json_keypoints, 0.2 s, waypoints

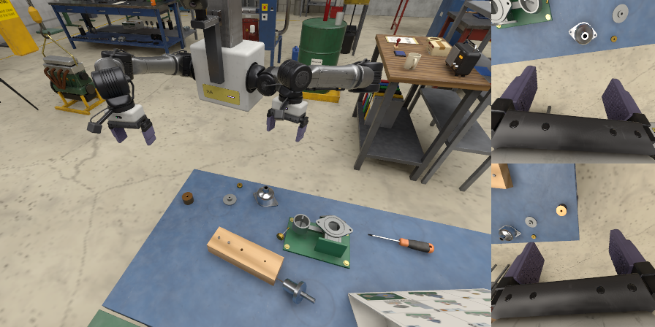R 603 24 361, 4 7 -100, 26 -96 -5, 94. L 355 425 354, 14 0 -99, -13 -99 -2, 94. Base. Camera 944 605 787, -63 -35 -69, -47 88 -2
{"right": {"points": [598.5, 15.9, 480.5, 588.2, 78.8, 364.0, 618.2, -31.0, 357.8]}, "left": {"points": [337.5, 425.0, 472.4, 346.9, 368.1, 352.7, 362.1, 481.1, 354.5]}, "base": [0.0, 0.0, 0.000]}

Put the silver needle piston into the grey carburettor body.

{"right": {"points": [599.5, 15.8, 481.1, 589.1, 78.6, 364.5, 619.2, -31.1, 358.4]}, "left": {"points": [338.2, 425.0, 472.6, 347.8, 368.0, 353.0, 363.0, 481.0, 354.7]}, "base": [50.2, 9.8, -0.111]}
